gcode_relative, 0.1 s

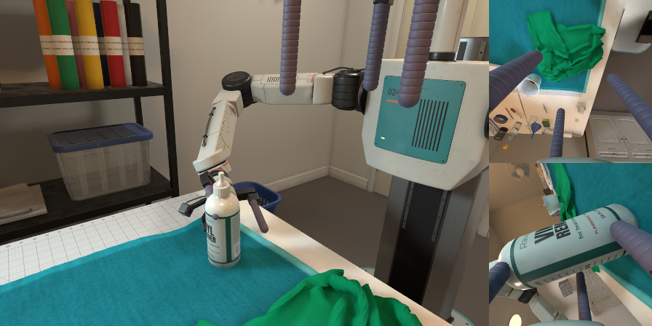R 629 -78 79, 35 91 -23, 37 -36 -86, 116. L 648 172 393, 0 0 -100, -95 -31 0, 116. Camera 930 368 427, -56 -75 -34, -81 59 1

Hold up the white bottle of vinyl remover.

T1 G91 G1 X1.5 Y1.4 Z0.7
